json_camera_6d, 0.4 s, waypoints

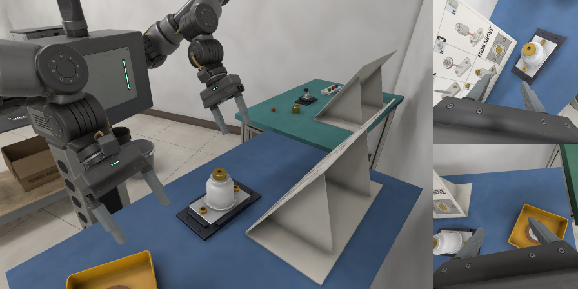R -131 130 466, 53 84 11, -54 43 -72, 94. L 49 -52 692, 38 93 -3, -74 32 59, 65. Base. Camera 510, -3 -86 -50
{"right": {"position": [-0.131, 0.130, 0.466], "rotation": [0.653, -0.323, -0.685, -0.543, 0.431, -0.721], "gripper": 0.094}, "left": {"position": [0.049, -0.052, 0.692], "rotation": [-0.555, 0.204, -0.806, -0.741, 0.320, 0.591], "gripper": 0.065}, "base": [0.000, 0.000, 0.000]}

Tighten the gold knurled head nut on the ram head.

{"right": {"position": [-0.132, 0.130, 0.465], "rotation": [0.653, -0.323, -0.685, -0.543, 0.431, -0.721], "gripper": 0.094}, "left": {"position": [0.050, -0.053, 0.692], "rotation": [-0.556, 0.200, -0.807, -0.737, 0.330, 0.589], "gripper": 0.065}, "base": [0.000, 0.000, 0.000]}
